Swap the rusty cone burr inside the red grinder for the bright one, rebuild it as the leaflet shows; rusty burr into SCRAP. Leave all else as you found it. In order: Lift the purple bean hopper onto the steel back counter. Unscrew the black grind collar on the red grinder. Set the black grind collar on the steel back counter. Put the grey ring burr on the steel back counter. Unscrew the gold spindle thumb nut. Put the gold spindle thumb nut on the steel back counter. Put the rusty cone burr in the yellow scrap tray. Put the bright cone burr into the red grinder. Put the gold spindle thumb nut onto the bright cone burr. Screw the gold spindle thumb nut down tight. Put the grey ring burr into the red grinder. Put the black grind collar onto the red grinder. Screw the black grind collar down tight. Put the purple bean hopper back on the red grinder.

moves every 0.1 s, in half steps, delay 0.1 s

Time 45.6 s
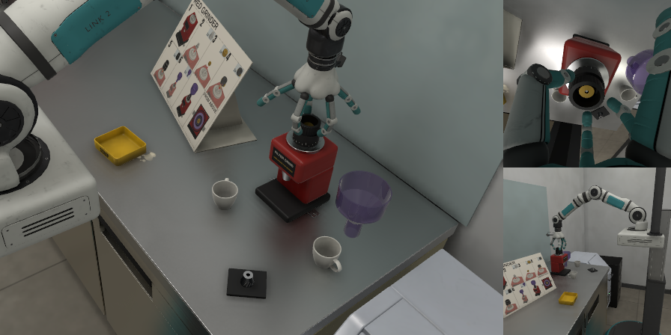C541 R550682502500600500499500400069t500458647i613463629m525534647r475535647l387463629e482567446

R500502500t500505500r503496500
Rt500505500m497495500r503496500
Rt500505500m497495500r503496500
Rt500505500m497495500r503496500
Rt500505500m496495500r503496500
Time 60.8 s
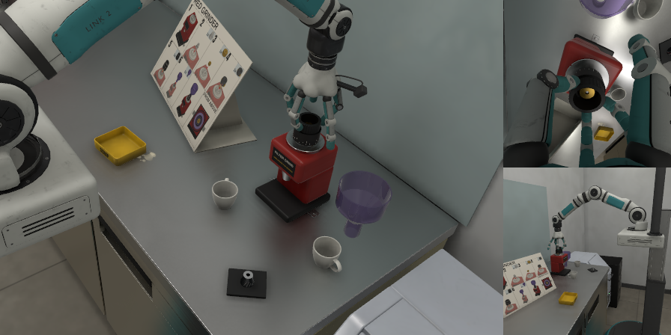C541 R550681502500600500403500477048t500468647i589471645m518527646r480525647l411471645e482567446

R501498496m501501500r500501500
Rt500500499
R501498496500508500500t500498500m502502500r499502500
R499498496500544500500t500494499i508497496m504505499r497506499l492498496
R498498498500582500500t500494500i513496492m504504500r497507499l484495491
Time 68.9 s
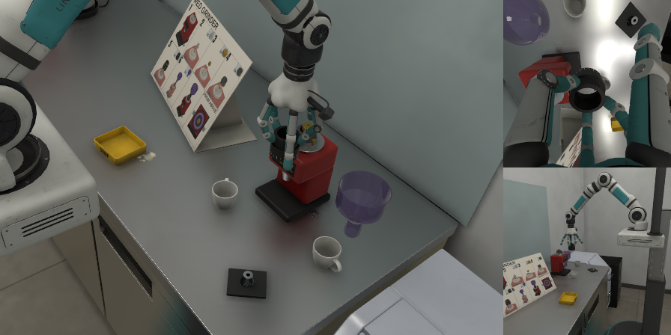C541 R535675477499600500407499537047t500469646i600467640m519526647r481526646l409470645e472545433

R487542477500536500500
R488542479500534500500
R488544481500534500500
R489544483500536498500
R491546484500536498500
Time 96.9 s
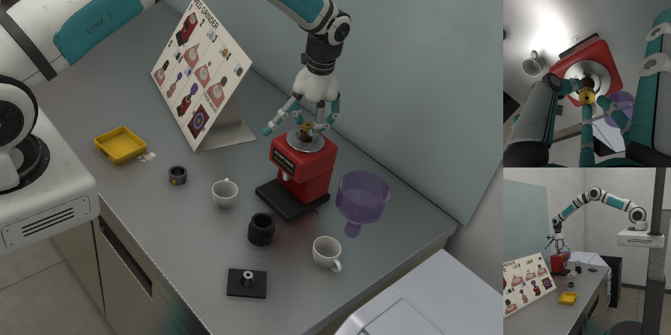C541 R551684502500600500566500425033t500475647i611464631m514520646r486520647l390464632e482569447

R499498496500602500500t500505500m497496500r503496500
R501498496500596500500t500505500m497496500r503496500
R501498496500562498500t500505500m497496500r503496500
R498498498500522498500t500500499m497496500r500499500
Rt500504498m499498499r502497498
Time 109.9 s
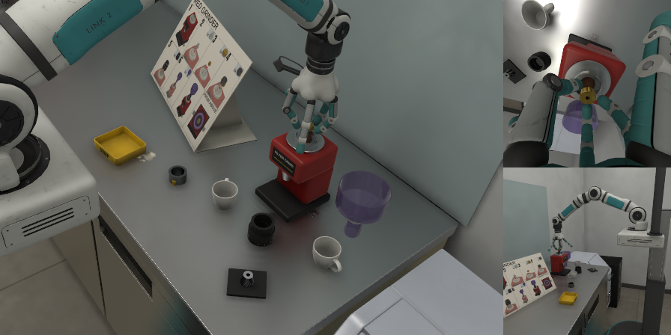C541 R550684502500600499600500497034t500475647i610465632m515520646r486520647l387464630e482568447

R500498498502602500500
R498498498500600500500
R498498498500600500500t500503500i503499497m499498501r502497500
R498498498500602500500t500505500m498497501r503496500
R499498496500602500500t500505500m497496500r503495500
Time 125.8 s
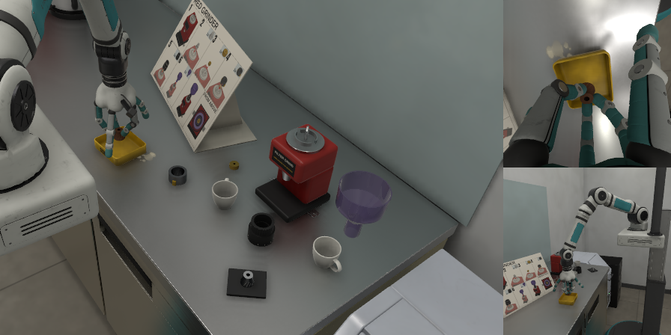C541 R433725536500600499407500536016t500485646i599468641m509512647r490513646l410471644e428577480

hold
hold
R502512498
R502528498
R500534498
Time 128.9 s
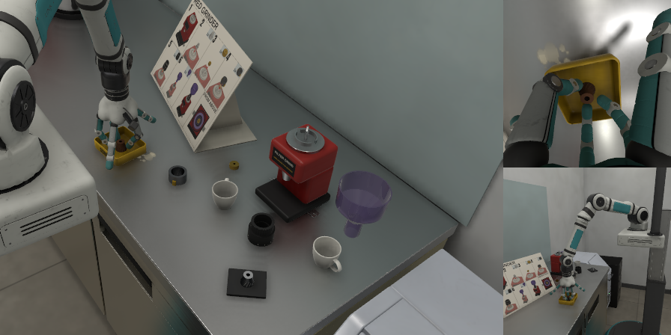C541 R434735536500600500407500536033t500475647i611464631m514520647r485520647l389464631e429585482

R501488496t500499500i502499498m501501500r499501500
R501470496i503499497
R506458489l498500498
R518458473i501500499l499500499
R535464454500498500500i501500499
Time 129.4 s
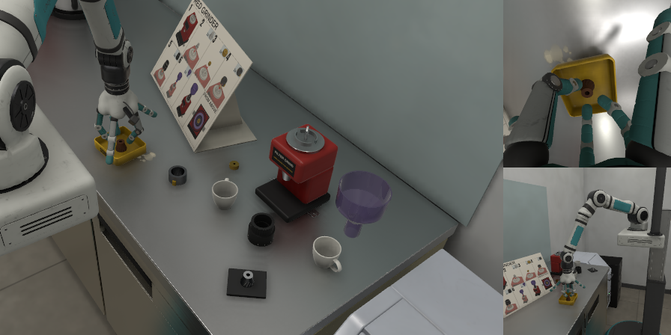C541 R434730535500600500407500536035t500475647i612464630m515520647r485521647l388463630e429580481

R551470435l498499498
R562474423i502499498
R565480420
R565484418l499500499
R565486418
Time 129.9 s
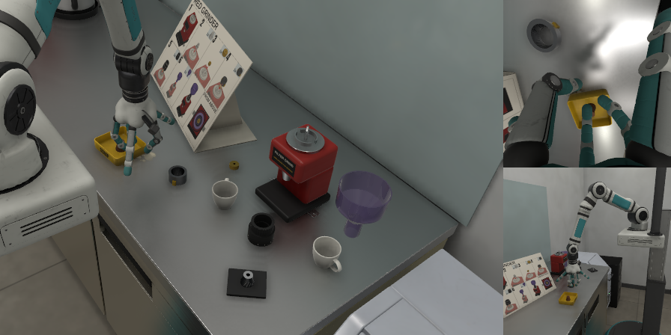C541 R448722518500600500406500535036t500474647i612464630m515521647r484521647l387463629e439568474

R565488418500498500500
R566490416
R566492416
R565492418l498499498
R565494418
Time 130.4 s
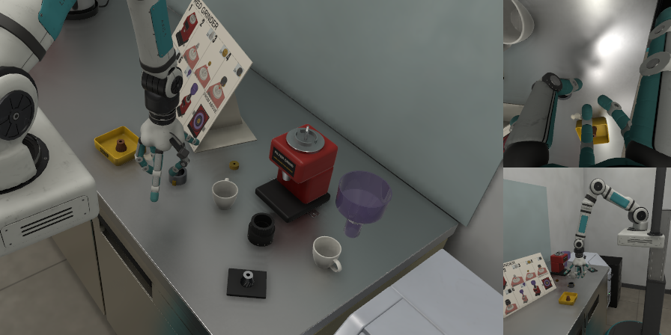C541 R467720495499600500406499534036t500474647i613463629m515521647r484521647l389464631e453561465

R565496418498498498500
R565496418l499500499
R566496416
R566498416
R565500418
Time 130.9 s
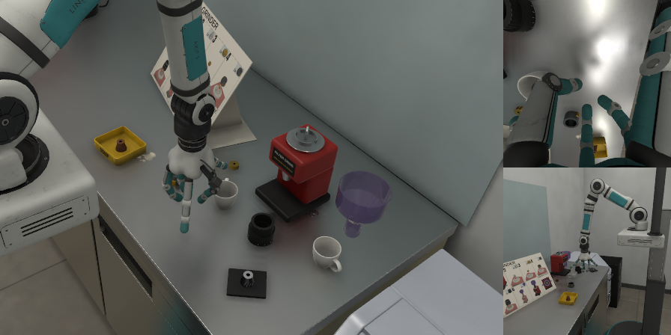C541 R486719473500600500406500533036t500474647i613463629m515521647r484521647l388464630e468558452

R565502418500498500500
R565504418l498499498
R565504418
R565506418
R565510418
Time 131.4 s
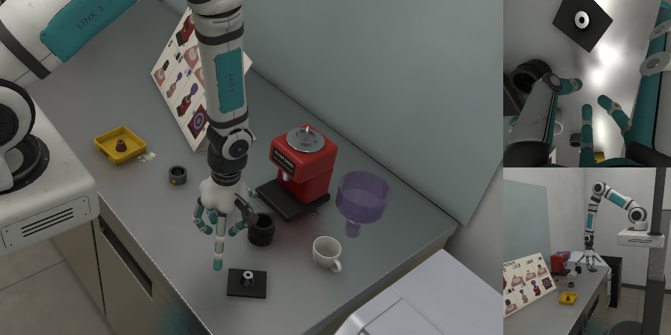C541 R504720451499600500405499532036t500474647i613463629m515521647r484521647l388463630e483559436

R563516420498498498500
R554522432
R537526451
R521522470
R509510488
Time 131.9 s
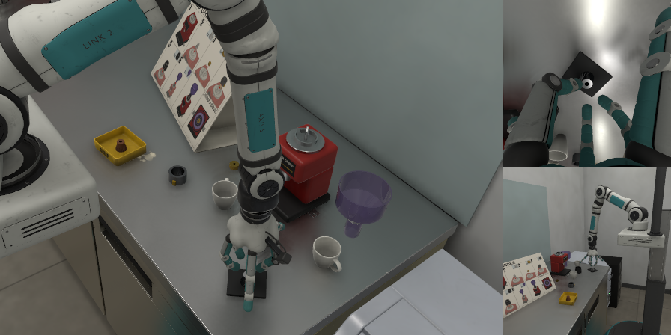C541 R520726431500600500405500532036t500474647i613463629m515521647r484521647l387463629e493565422

hold
hold
hold
R498498500
hold
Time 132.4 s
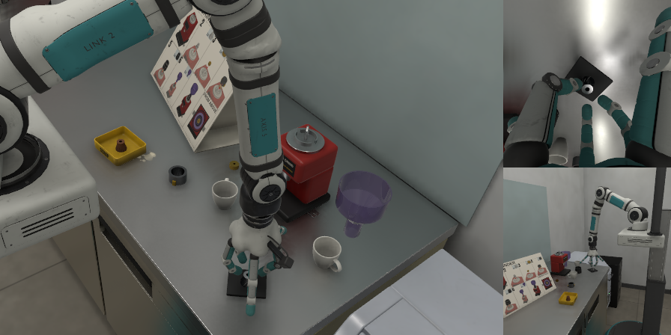C541 R521727430500600500405500532036t500474647i613463629m515521647r484521647l387463629e495566422

R498500502
hold
R498498500
hold
R498498498
R498500498
R496510499
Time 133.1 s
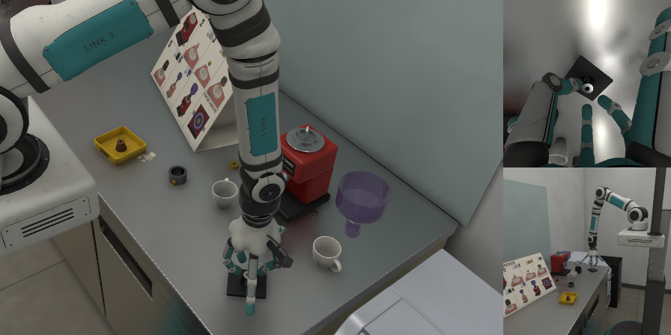C541 R521727430500600500405500532036t500474647i613463629m515521647r484521647l387463629e494566422

R496522499t500502500m499499500r502498500
R498526500t500505500m497496500r504495500
R498526498
R498518498t500505500m497496500r504495500
R498510498t500505500m497496500r504495499
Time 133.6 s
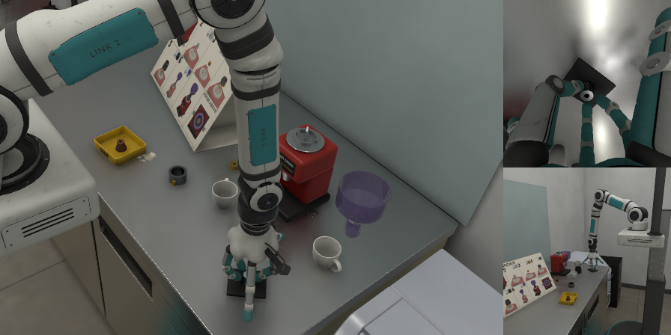C541 R520733430500600500405500532028t500478647i613463629m513518647r487518647l387463629e497571423

R500504500t500505500m497496500r504495499
Rt500505500m497496500r503495500
Rt500501500m496496500r500499500
Rm498497500
Rt500506497i499500501m497496497r503495497l501501501
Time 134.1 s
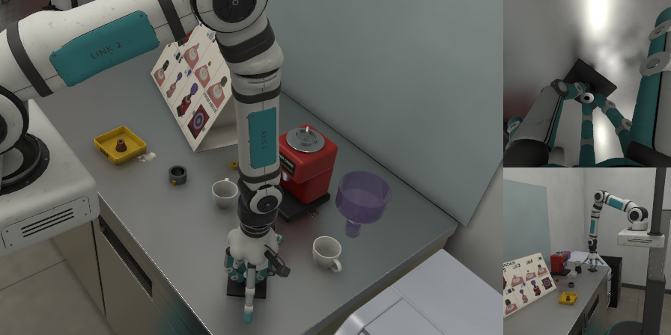C541 R520734431500600500405500532018t500483647i613463629m510513648r490514648l387463629e497572423

Rt500511494i496501504m496494495r506491495l504502504
Rt500511494i492503507l507502506
Rm496494496r506492495
R498492498i494502505l506502505
R498480498i494502505l506502505
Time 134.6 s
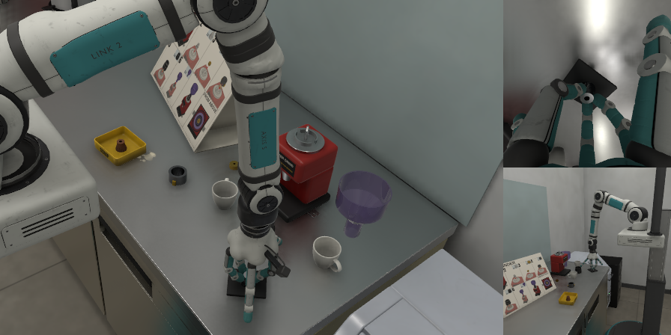C541 R520734431500600500405500532016t500484646i606466635m509513646r491513647l393465634e497572423

R500460500i494502505l506502505
R501438504l506502504
R503422515
R510412527t500511494m495492495r506490494l501500501
R516410540500502502500t500512494m494492495l503501502
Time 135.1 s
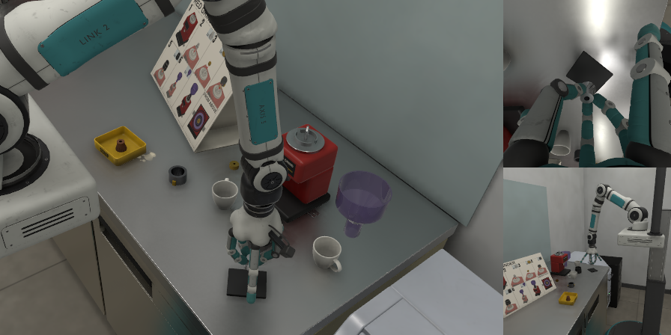C541 R521721432500600500405500532016t500484646i600468640m509513646r491513647l401468640e492561422

R519414551t500513493m493491494r507489493l504501502
R524422560l502501501
R529430566502502500500l502501501
R532436570l503501502
R533440575
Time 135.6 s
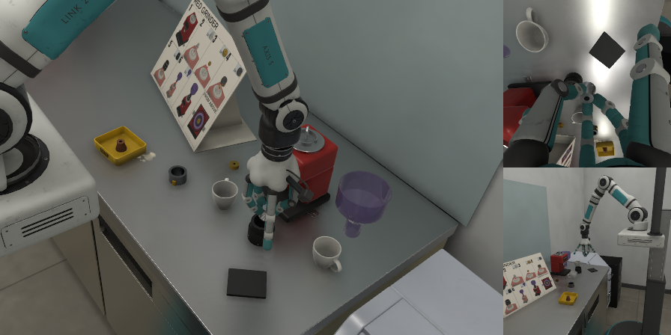C541 R528697449500600500406500533015t500484646i600468640m509513646r491513647l404469642e480549425

R532446579
R531450581
R535454583500502500500r507488493l500500499
R535460583
R536464586
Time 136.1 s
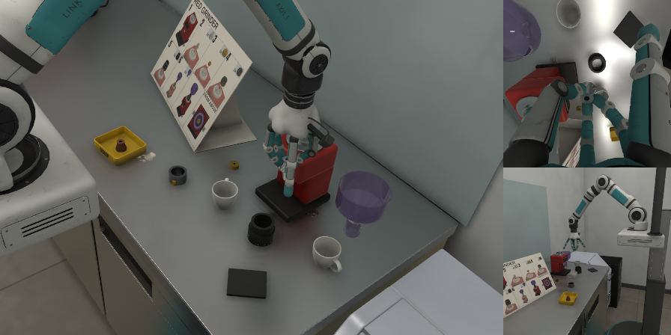C541 R538683472500600499406500534015t500484646i600468640m509513646r491513647l408470644e476549432

R536466586m494491494l503501501
R536470586
R534476585502502500500
R529486572
R521496552
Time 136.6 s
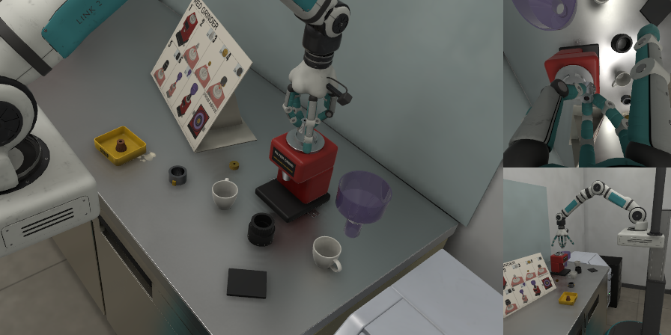C541 R548676497499600499406499535015t500484646i600468640m509513646r491513647l410471645e479559442

R514504528
R505508507
R500506498
hold
hold
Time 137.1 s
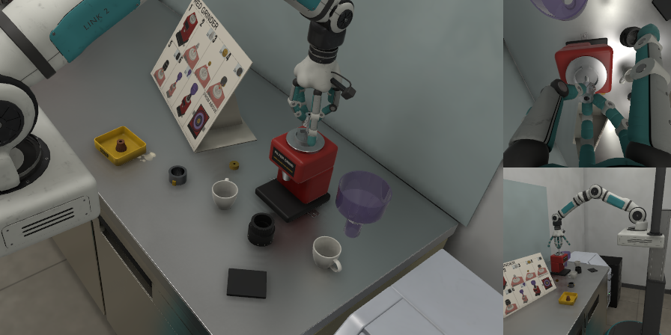C541 R550678503499600500406499535015t500484646i600468640m509513646r491513647l410471645e481565446

hold
R498498498
hold
R499498496
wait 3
R501500496t499513493m495491495
R503506497
R500514498
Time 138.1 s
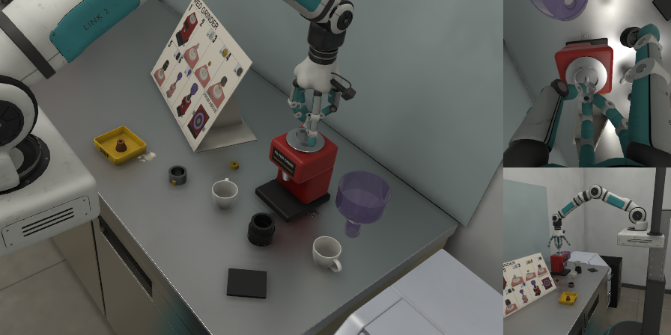C541 R550678502499600500406499535015t500484647i600468640m509512646r491513647l410471645e481565446

R498522498
R498526498
R501526496
R501526496
R498524498
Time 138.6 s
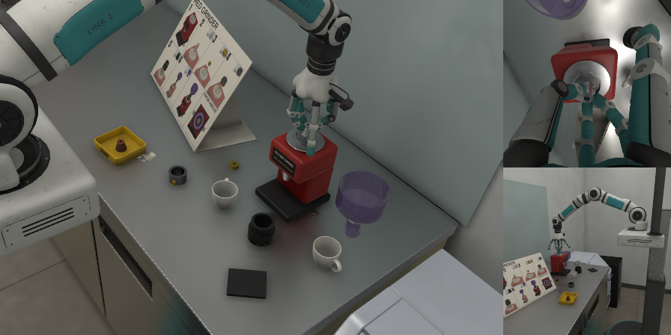C541 R551685502499600500406499535015t500484647i600468640m509512646r491513647l410471645e483569447

R498516498
R498510498500500498500
hold
hold
hold
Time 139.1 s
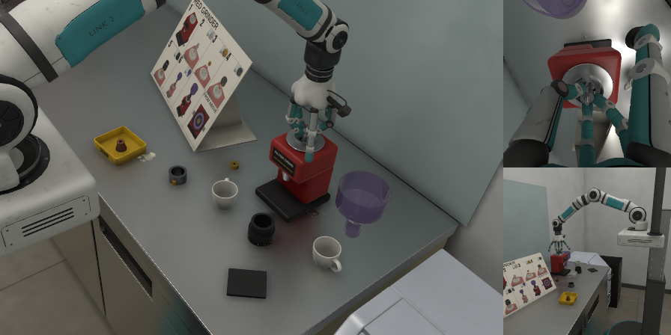C541 R550689502500600500406500535015t500484647i600468640m510512646r491513647l410471645e483571448

R499498496t499510495m495494497r505491495
Rt500503499m498498499r502497499
Rt500499500m501500500r500501500
Rm501500500
Rt500499499m501501499r500501499
R500498498r499501499
Rt500497500m502503500r498502500
Rt500493500i504499497m504506500r495506500l492497496
Ri507498495l487496493
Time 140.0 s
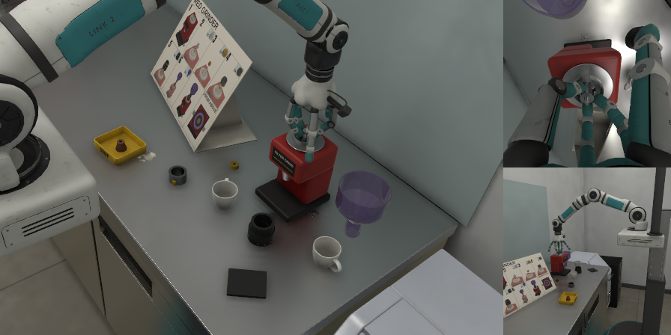C541 R551689502500600500406500535020t500481647i600468640m511514646r490515647l410471645e483571448

Rt500496500i510497492r497504500l487496492
Ri509497492l487496491
R498488498t500498500m501503500r498502500l489496491
R499470496i504498496l491497493
R491456502500504500500t500498500i503499497m501502500
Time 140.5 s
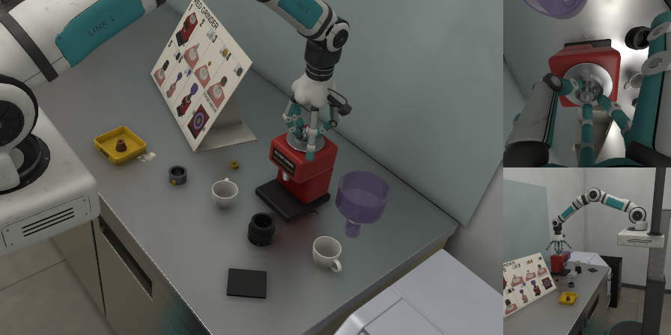C541 R550687503500600500406500535035t500475647i610464631m515520646r485521647l391465633e483571448

R477452511500510500500l497499498
R454462525500514500500
R430482538500518502500
R416506547500520502500l499500499
R416528549500522500500
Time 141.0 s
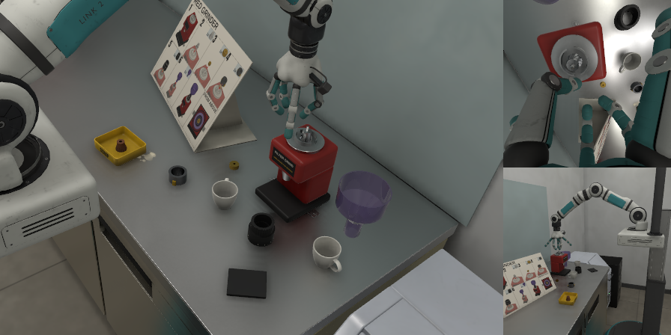C541 R538679510500600500411500547038t500473647i612464629m516522646r485522647l389464631e477563449

R422546546500522500500l498499498
R430562540500522500500
R438574531502520500500
R447584527502520500500l499500499
R458590522502522500500
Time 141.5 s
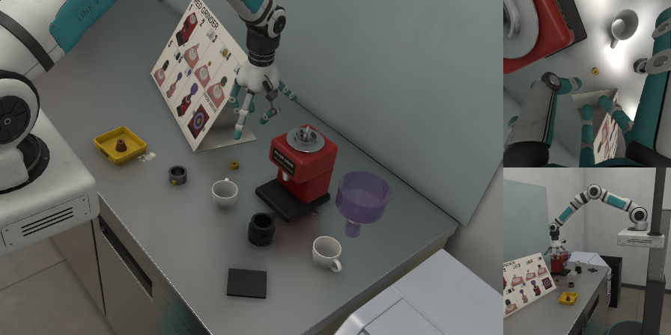C541 R518696522500600500423500564038t500473647i613464629m516522646r484522647l387463629e470567458

R468594517502522500500
R475598513500522500500
R482600506500520500500l498499498
R489590502502518500500
R494572501502516498500
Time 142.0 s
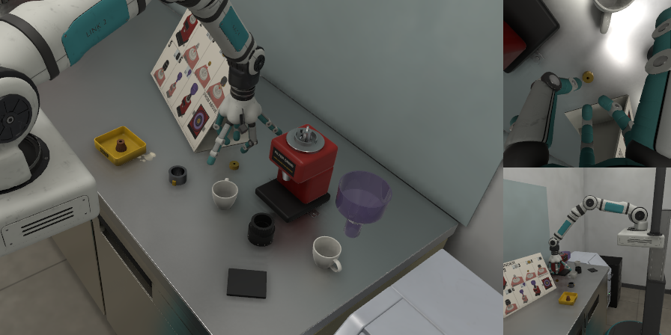C541 R511723526499600499438500578038t500473647i613464629m516522646r484522647l388464630e470586467

R496544499502510498500l499500499
R498516498
hold
R501498496500500500500
hold
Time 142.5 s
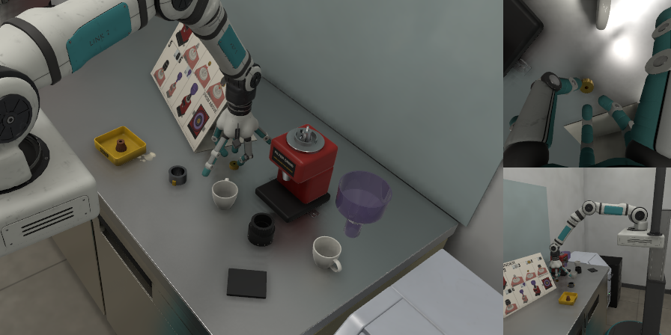C541 R511732526500600500443500582038t500473647i613464629m516522646r484522647l388464630e471594469

hold
R501508496
R501520496t500502500m499499500r501498500
R499526496t500505500m498496500r503496500
R499524496t500505500r503496500
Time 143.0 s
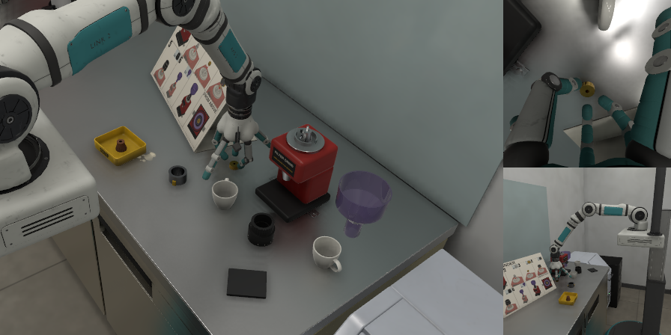C541 R511735526500600500443500582036t500474647i613464629m515521646r485521647l389464631e471597469

R501516496t500505500m497496500r503496500
R500508498t500505500m497496500r503495500
Rt500505500m497496500r503495500
Rt500505500m497496500r503495500
Rt500501500m497496500r501499500
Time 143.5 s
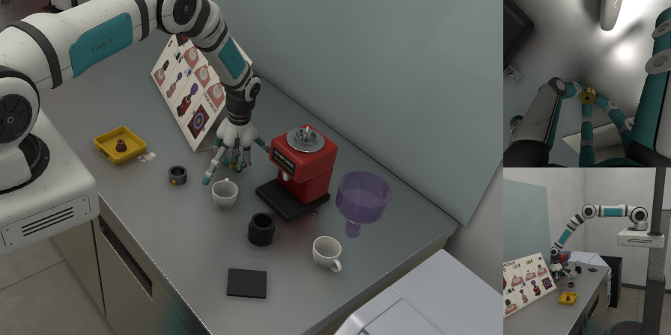C541 R511739526500600500443500582023t500481647i613464629m512516647r489515647l389464631e471601469

Rt500505497i500500501m498497498r503496497l499499499
Rt500511494i497501503m494493495r507491494l501500501
Rt500518490i494502505m492489492r510487491l505501504
R500496498t500518490i494502505m491488492r510487491l507503506
R500486498t500517490i494502505l507502506
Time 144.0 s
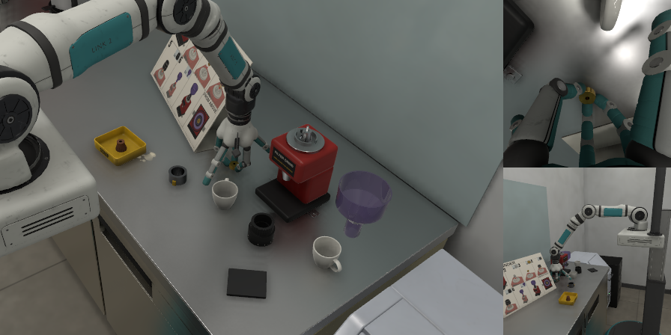C541 R511739526500600500443500582019t500483647i609465632m511515646r490515647l391464633e471600469

R500470498500498500500i494502505m491488492r509486491l506502505
R501448496500486500500i494502505l506502505
R503426497500472500500i494502504l504501503
R506414493500466500500i494502504
R508410490500464500500i493502504
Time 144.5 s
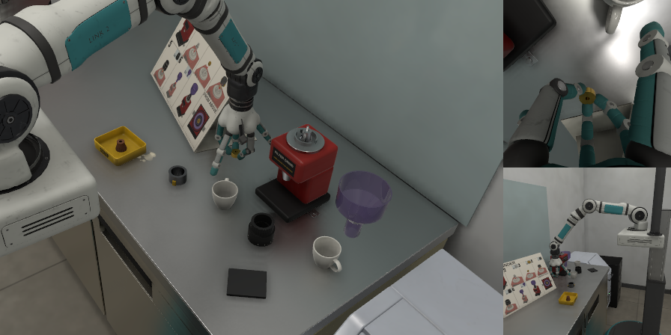C541 R512726526500600500432500573019t500483646i600468639m511515646r490514647l399467639e471591468

R515410487500462500500i493502504r508486491
R521412486500462502500
R527414481500464502500i495502503l501501501
R529416478498464500500
R536420475498462500500
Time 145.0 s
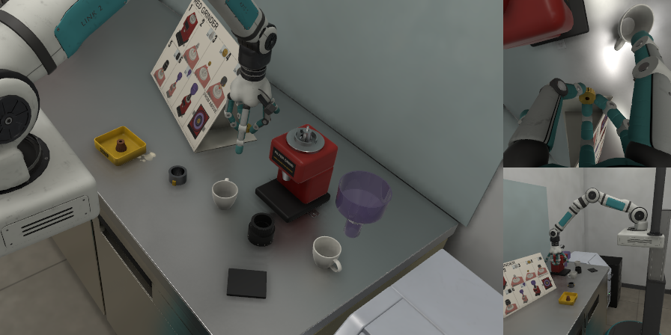C541 R517702522500600500410500544019t500483646i592470644m510515646r490514647l400467640e470573462

R543426473500462500500
R550432466500464500500
R555436463500464500500
R560444460500462500500
R564452459500462500500
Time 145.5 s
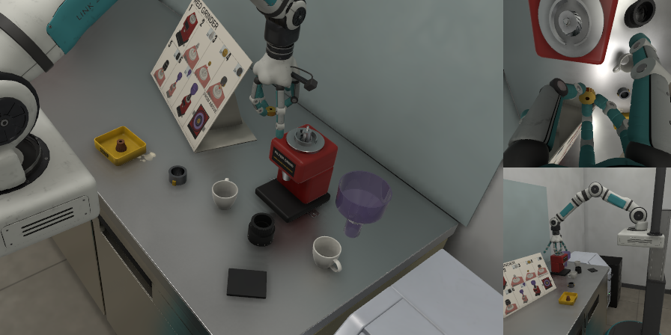C541 R531683514500600500400500509019t500483646i591471645m510515646r490514647l401468640e472563453

R569464456500462500500
R570478454500464500500
R560498462500468500500
R543514471498476500500
R520518484498486500500
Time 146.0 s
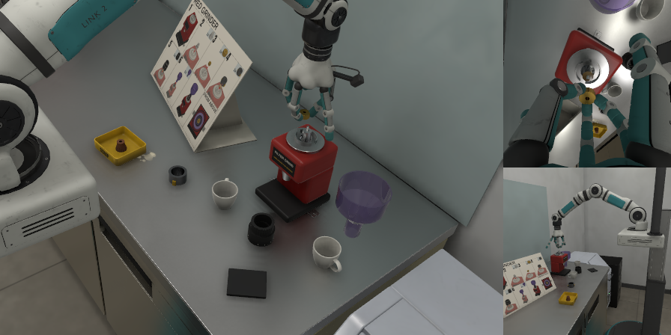C541 R548678504499600500403499476019t500483646i591471645m510515646r490514647l401468640e479564447

R506512493
R498504498
hold
hold
hold
R500500498
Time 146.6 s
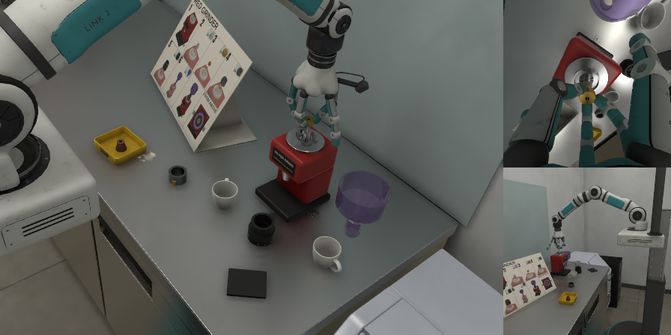C541 R550680502500600499404499472019t500483646i591471645m510515646r490514647l401468640e481567447

R502504498
R501510496
R499514496
R499512496
R500508498
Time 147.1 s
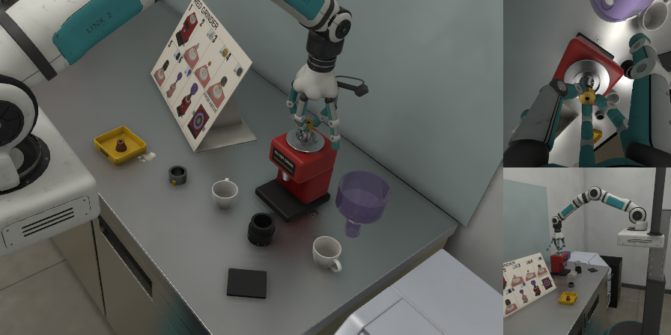C541 R550683502500600499404499472019t500483646i591471645m510515646r490514647l401468640e482568447

hold
Rt500516490i499500500m492487491
R498500498
hold
R499498496502508498500
R499498496502544498500
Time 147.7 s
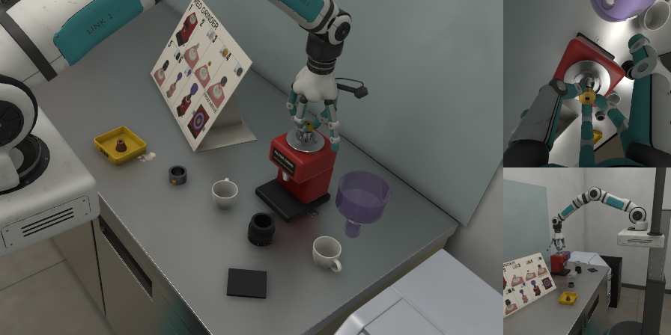C541 R550684502500600499404500473019t500483646i589471645m511514646r490514646l401468640e482569447

R498500498500580500500
R498500498500596502500m492489493
R498498498500600500500
R499498496500602500500
R499498496500602500500
